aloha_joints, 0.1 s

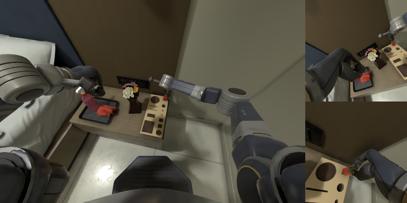R joints 15 68 -96 59 36 -64 84, 639 -101 130, 0 1 -100, 93 -37 -1, 6, tips 15 35 124, 23 54 125, 7 57 124, -10 43 56, -22 42 51. L joints 75 88 -60 134 73 -83 50, 401 215 429, 17 -2 -99, -98 12 -17, 19, tips 16 -24 125, 16 -69 125, 6 -45 63, -10 -43 56, -22 -42 51. Torso joints 258. Base. Head 0 54. Camera 106 1 757, 58 0 -81, 0 -100 0
[1.305, 1.529, -1.045, 2.334, 1.270, -1.457, 0.869, 0.19, 0.016, -0.024, 0.125, 0.016, -0.069, 0.125, 0.006, -0.045, 0.063, -0.010, -0.043, 0.056, -0.022, -0.042, 0.051, 0.261, 1.191, -1.679, 1.027, 0.624, -1.122, 1.461, 0.06, 0.015, 0.035, 0.124, 0.023, 0.054, 0.125, 0.007, 0.057, 0.124, -0.010, 0.043, 0.056, -0.022, 0.042, 0.051, 0.258, 0.000, 0.000, 0.000, -0.001, 0.950]

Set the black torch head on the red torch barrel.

[1.305, 1.530, -1.045, 2.334, 1.270, -1.457, 0.870, 0.03, 0.017, -0.041, 0.120, 0.017, -0.052, 0.120, 0.006, -0.045, 0.063, -0.010, -0.042, 0.056, -0.021, -0.042, 0.051, 0.256, 1.180, -1.681, 1.015, 0.616, -1.112, 1.465, 0.00, 0.016, 0.042, 0.122, 0.023, 0.052, 0.124, 0.006, 0.051, 0.122, -0.010, 0.042, 0.056, -0.022, 0.042, 0.051, 0.258, 0.000, 0.000, 0.000, -0.002, 0.950]
